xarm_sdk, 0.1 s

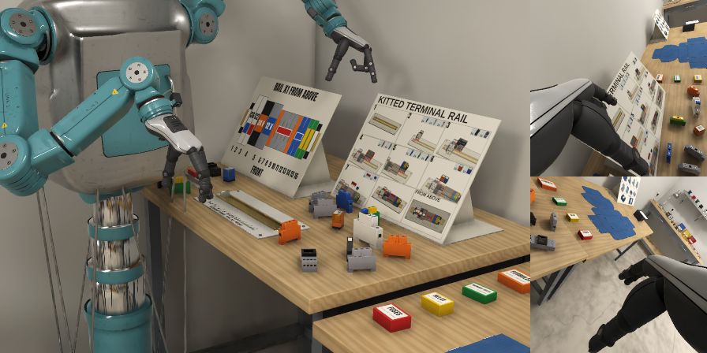R 453 -136 1011, 0 0 -100, 100 0 0, 96, tips 15 -12 123, 21 106 124, 4 106 125. L 342 507 1139, 18 -36 -91, -89 -45 0, 71, tips 15 12 123, 16 -104 124, 6 -44 74. Base. Camera 1468 -967 1402, -67 69 -27, 72 70 0
right.set_servo_cartesian([452.7, -135.6, 1011.3, -180.0, 0.0, 90.0])
right.set_gripper_position(850)
right.move_thumb(15.0, -12.0, 123.1)
right.move_index(21.2, 105.6, 124.3)
right.move_middle(4.0, 106.3, 125.3)
left.set_servo_cartesian([342.0, 507.0, 1139.0, -179.8, -23.9, -63.5])
left.set_gripper_position(627)
left.move_thumb(15.2, 11.9, 123.1)
left.move_index(15.6, -104.1, 124.2)
left.move_middle(6.2, -43.8, 74.5)
base.move(0.0, 0.0, 0.0)

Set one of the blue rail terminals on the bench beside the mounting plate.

right.set_servo_cartesian([452.7, -135.3, 1011.2, -179.9, 0.0, 90.0])
left.set_servo_cartesian([329.9, 545.3, 1138.0, -179.9, -24.0, -63.4])
left.set_gripper_position(478)
left.move_thumb(15.2, 0.9, 124.1)
left.move_index(15.6, -88.1, 125.2)
left.move_middle(6.1, -44.0, 74.5)
base.move(0.0, -0.2, 0.0)
